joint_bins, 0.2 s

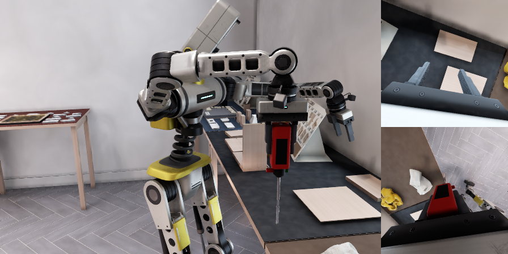R joints 125 35 -124 65 -60 93 78, 536 -289 1168, 0 0 -100, -83 -56 0, 42. L joints 74 61 -68 91 62 -94 76, 515 408 1026, 23 27 -94, 76 -65 0, 70. Torso joints 465. Base. Camera 854 -1029 1432, -61 75 -25, 78 62 -3

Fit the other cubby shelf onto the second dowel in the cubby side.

128 128 128 127 128 128 128 74 128 128 128 128 128 128 128 162 128 131 128 117
